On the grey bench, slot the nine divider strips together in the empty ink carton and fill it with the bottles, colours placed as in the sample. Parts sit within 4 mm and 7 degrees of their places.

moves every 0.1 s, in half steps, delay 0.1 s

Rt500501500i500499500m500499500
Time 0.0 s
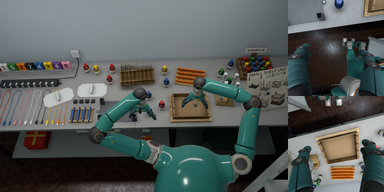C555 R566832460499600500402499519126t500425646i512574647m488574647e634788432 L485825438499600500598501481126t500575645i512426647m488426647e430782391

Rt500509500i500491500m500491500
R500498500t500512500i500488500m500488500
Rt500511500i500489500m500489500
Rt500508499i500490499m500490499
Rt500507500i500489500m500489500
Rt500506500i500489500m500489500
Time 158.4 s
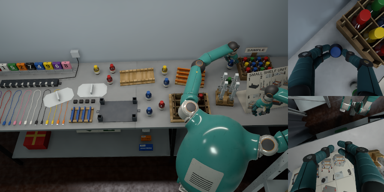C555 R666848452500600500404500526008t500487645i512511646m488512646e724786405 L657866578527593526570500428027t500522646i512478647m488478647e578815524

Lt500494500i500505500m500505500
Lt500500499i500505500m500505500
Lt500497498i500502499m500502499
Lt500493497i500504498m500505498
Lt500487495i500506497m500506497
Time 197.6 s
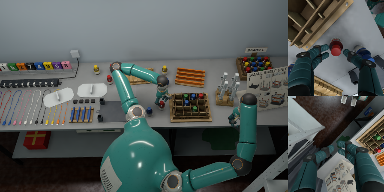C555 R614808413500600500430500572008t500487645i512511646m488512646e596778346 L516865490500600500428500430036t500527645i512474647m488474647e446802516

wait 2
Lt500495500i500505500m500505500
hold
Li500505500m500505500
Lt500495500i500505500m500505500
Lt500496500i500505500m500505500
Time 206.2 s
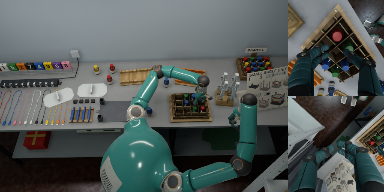C555 R614808412500600500430500572008t500487645i512511646m488512646e596778346 L577857484503600500428502430036t500528646i512474647m488474647e509811515

L428498582500500502500
L428500580
L428502580e416488514
L428500582502500502500e416484508
L428500582
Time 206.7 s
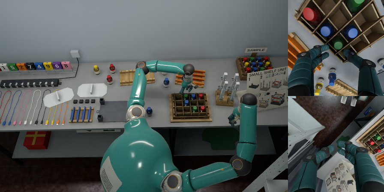C555 R614808413500600500430500572008t500487645i512511646m488512646e596778346 L557857506502600499428501430036t500528646i512474647m488474647e484810522

L428500580500500502500
L428500580
L428500580
L434500576
L442500564502500502500
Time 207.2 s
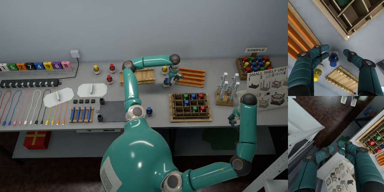C555 R614808413500600500430500572008t500487645i512511646m488512646e596778346 L537857529501600500428500430036t500528646i512474647m488474647e463807521

L459500547
L473500529
L488500514
hold
hold
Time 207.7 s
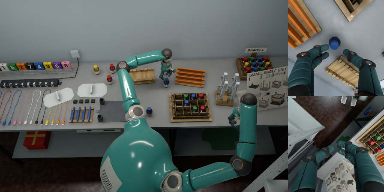C555 R614808413500600500430500572008t500487645i512511646m488512646e596778346 L527857540500600500428500430036t500528646i512474647m488474647e455805519

hold
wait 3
L506512500
L510524502
L506532502
L502534500
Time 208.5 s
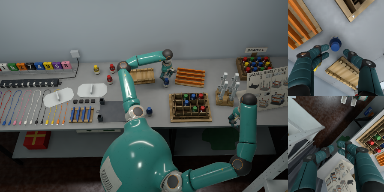C555 R614808412500600500430500572008t500487645i512511646m488512646e596778346 L528859540500600500428500430036t500528646i512474647m488474647e457806520

L500530500
L500522500
L500512500
hold
hold
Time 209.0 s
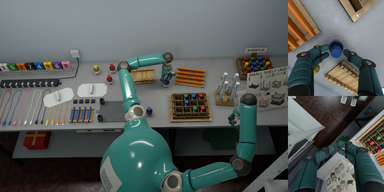C555 R614808413500600500430500572008t500487645i512511646m488512646e596778346 L528866540500600500428500430036t500528646i512474647m488474647e457807520

hold
Lt500495500i500505500m500505500
hold
Lt500495500i500505500m500505500
Lt500495500i500505500m500505500
Lt500495500i500505500m500505500
Lt500495500i500505500m500505500
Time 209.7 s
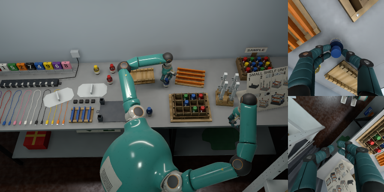C555 R614808413500600500430500572008t500487645i512511646m488512646e596778346 L528866540500600500428500430026t500522646i512480647m488479647e457807520

Lt500500499i500505500m500505500
Lt500501500i500501500m500505500
Lm500506500
Lm500503500
Lt500495499i500504499m500502499
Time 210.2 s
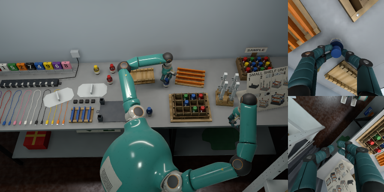C555 R614808413500600500430500572008t500487645i512511646m488512646e596778346 L528866540500600500428500430020t500521646i512483647m488485647e457807520

Lt500491497i500507498m500504498
Lt500489496i500509497m500506497
Lt500492497i500506498m500505498
Lt500492497i500507498m500506498
hold
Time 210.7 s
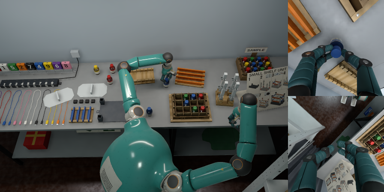C555 R614808413500600500430500572008t500487645i512511646m488512646e596778346 L528866540500600500428500430017t500520645i512484647m488486647e457807520

L500488500
L500466500
L502440498
L504416496498500500500
L516412482
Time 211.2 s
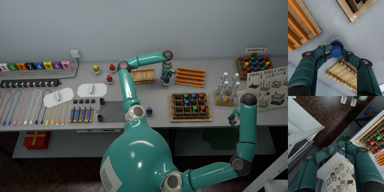C555 R614808413500600500430500572008t500487645i512511646m488512646e596778346 L528859540500600501428500430017t500520645i512484647m488486647e457806520

L535422459t500490497i500509497m500508497
L554442439t500489497i500510497e552494505
L564466428t500489496e560496506
L566484420e562498504
L566498420
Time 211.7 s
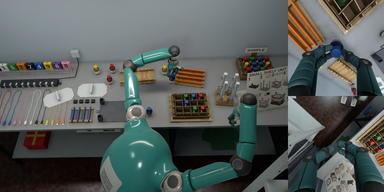C555 R614808412500600500430500572008t500487645i512511646m488512646e596778346 L539841528500600500428500431017t500519645i512485647m488486647e468805521

L568500420
L568498420
L568500420498500498500
L568500420
L564500424e575496480
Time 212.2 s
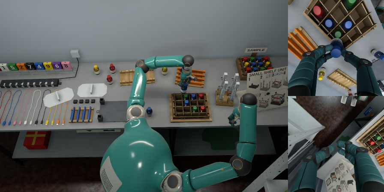C555 R614808413500600500430500572008t500487645i512511646m488512646e596778346 L557841506500600499428500430017t500519645i512484647m488486647e488806521

L560500430e567494478
L546506443
L529510463
L514510482
L506504494
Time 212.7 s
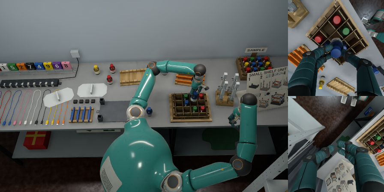C555 R614808412500600500430500572008t500487645i512511646m488512646e596778346 L572842489500600499428499430017t500519645i512484647m488486647e505805516

hold
hold
hold
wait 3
L498514500502500498500
L498526500506500496500
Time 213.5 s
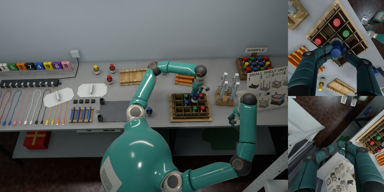C555 R614808413500600500430500572008t500487645i512511646m488512646e596778346 L572843488500600499428499430017t500519645i512484647m488486647e506806515

L498526500
L500520500
L500520500
L500522500
L500528500
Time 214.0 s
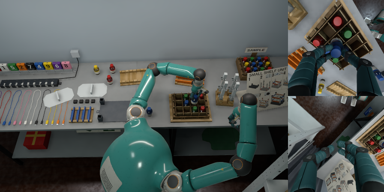C555 R614808413500600500430500572008t500487645i512511646m488512646e596778346 L572849488502600501428502430017t500519645i512484647m488486647e505808516

L500534500
L498538500
L500538500
L500536502
L500532500
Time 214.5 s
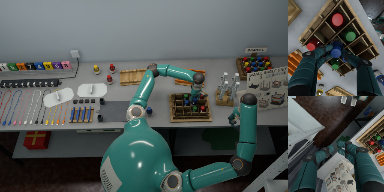C555 R614808413500600500430500572008t500487645i512511646m488512646e596778346 L572859488502600501428502430017t500519645i512484647m488486647e504813518

L498526500
L500518500
L500508500i500511495
hold
hold
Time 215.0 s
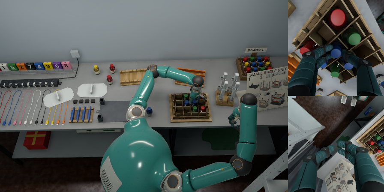C555 R614808413500600500430500572008t500487645i512511646m488512646e596778346 L572865488502600501428502430017t500519645i512485647m488486647e504815518

hold
L500500500t500495498i500505498m500504498
Lt500499500i500500501m500500501
Lt500501500i500498500m500498500
Lt500503500i500497500m500497500
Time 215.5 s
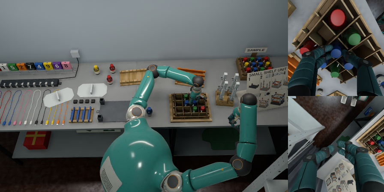C555 R614808413500600500430500572008t500487645i512511646m488512646e596778346 L572865488502600501428502430019t500520646i512484647m488485647e504815518

Lt500504499i500497499m500496499
Lt500508500i500491500m500489500
Lt500505500i500492500m500490500
hold
hold
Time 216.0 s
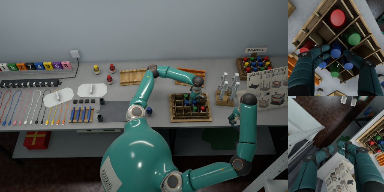C555 R614808413500600500430500572008t500487645i512511646m488512646e596778346 L572865488502600501428502430035t500527645i512475647m488476647e504815518

Lm500499500
L498490504
Re500500502 L496470510e494480500
L485460528500498500500
L469466555500496500500
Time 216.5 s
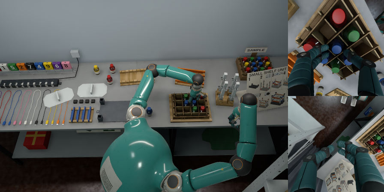C555 R614808413500600500430500572008t500487645i512511646m488512646e596778346 L571861490502600501428502430036t500527645i512474647m488474647e503813518

L454478579500496500500
L448490589498494502500
L448496591498494502500
L450498593500494502500
L450500593500492500500
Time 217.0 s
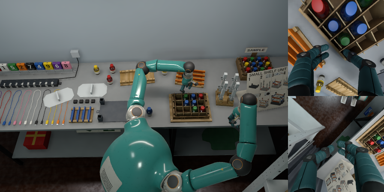C555 R614808413500600500430500572008t500487645i512511646m488512646e596778346 L558857512502600500432501427036t500527645i512474647m488474647e487811522

L448500591500492500500
L448500591500494502500
L448500591500494502500e462490499
L448500591500492502500e464490497
L448500591500492500500
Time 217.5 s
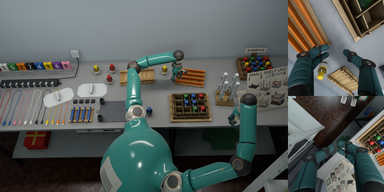C555 R614808413500600500430500572008t500487645i512511646m488512646e596778346 L544856538501600500437500422036t500527645i512474647m488474647e473809523

L448502591500494500500
L448500591502494502500
L450500587502494502500
L456500577500494500500
L464500561
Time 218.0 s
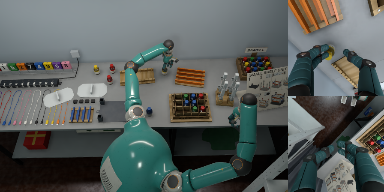C555 R614808413500600500430500572008t500487645i512511646m488512646e596778346 L530857562500600499442500418036t500527645i512474647m488474647e468809522

L475500543502498502500
L485500524502498502500
L496500510
L500500502
hold
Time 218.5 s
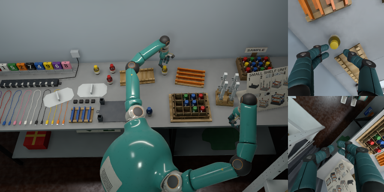C555 R614808412500600500430500572008t500487645i512511646m488512646e596778346 L525857571500600500444500417036t500527645i512474647m488474647e470810523

hold
hold
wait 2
L506510502
L512520502
L512530502
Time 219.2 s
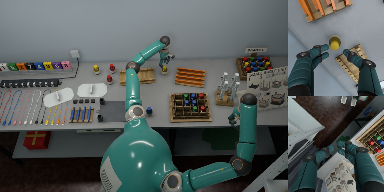C555 R614808412500600500430500572008t500487645i512511646m488512646e596778346 L526858571500600500444500417036t500527645i512474647m488474647e470811523

L506532502
L500530500
L498522500
L498512500
hold
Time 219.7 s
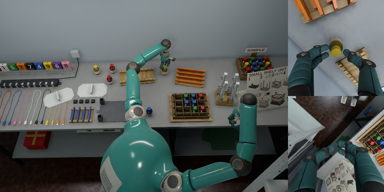C555 R614808413500600500430500572008t500487645i512511646m488512646e596778346 L527865571500600500444500417036t500527645i512474647m488474647e471813523

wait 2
Lt500495500i500505500m500505500
hold
Li500505500m500505500
Lt500495500i500506500m500506500
Lt500495500i500505500m500505500
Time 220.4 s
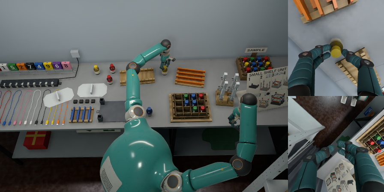C555 R614808413500600500430500572008t500487645i512511646m488512646e596778346 L527866571500600500444500417027t500523645i512479647m488479647e470813523

Lt500495500i500505500m500505500
Lt500501500i500506500m500506500
Li500501500m500506500
Lt500497499i500502499m500502499
Lt500490497i500503498m500502498
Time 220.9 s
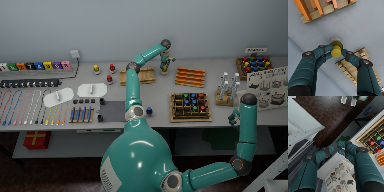C555 R614808413500600500430500572008t500487645i512511646m488512646e596778346 L527865571500600500444500417020t500522646i512484647m488485647e470813523

Lt500488497i500506498m500503498
Lt500492497i500505498
Lt500493498i500507498m500505498
Lm500506498
L502488500t500492498
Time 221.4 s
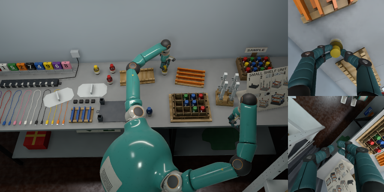C555 R614808413500600500430500572008t500487645i512511646m488512646e596778346 L527865571500600500444500417018t500518645i512483647m488484646e470813523

L502468500t500492497
L502442498
L504420494t500491497
L515412480i500508497m500506498e518472494
L529422459t500490497i500509497m500507498
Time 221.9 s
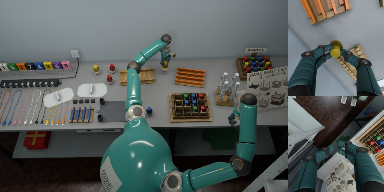C555 R614808413500600500430500572008t500487645i512511646m488512646e596778346 L528851570500600500444500417018t500518645i512483647m488484646e472810523

L546442437500502500500t500490496
L554468423500504500500
L558486418500506500500m500508497
L560494418498506500500
L560498416498506500500
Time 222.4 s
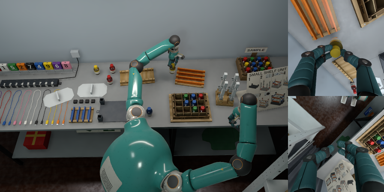C555 R614808413500600500430500572008t500487645i512511646m488512646e596778346 L541840551500600500441500419017t500518645i512483647m488484647e476806522

L560500416498506498500
L558500416500508498500e532494495
L558500416500508500500
L558498416498506500500
L560498416498506498500
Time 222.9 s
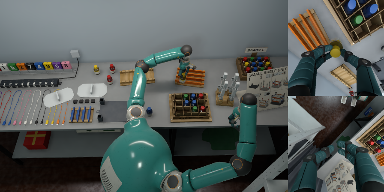C555 R614808413500600500430500572008t500487645i512511646m488512646e596778346 L558841527500600500436500423017t500518645i512483647m488484646e486806521

L560500416500506498500
L558500416500508500500
L558498416500508500500e559482476
L558498416500506498500e559476472
L556498419498504498500
